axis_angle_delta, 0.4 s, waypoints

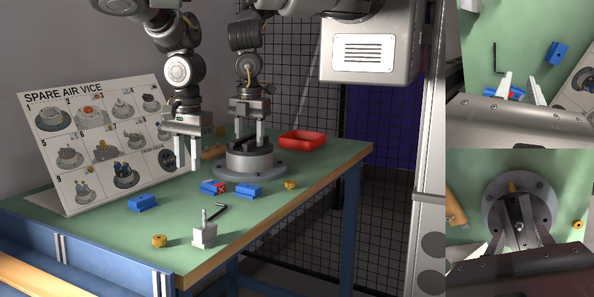R 386 -30 89, 0 0 -100, -99 11 0, 56. L 397 270 107, 0 0 -100, 99 -10 0, 32. Base. Camera -156 1120 427, 46 -84 -27, -88 -47 -2

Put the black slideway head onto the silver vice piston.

right position: -0.1 0.0 0.1; rotation: 0.19 0.07 0.98 0.1; gripper: 7.1
left position: -0.1 0.0 0.0; rotation: 0.17 -0.98 0.03 0.1
base: 0.0 0.0 0.0
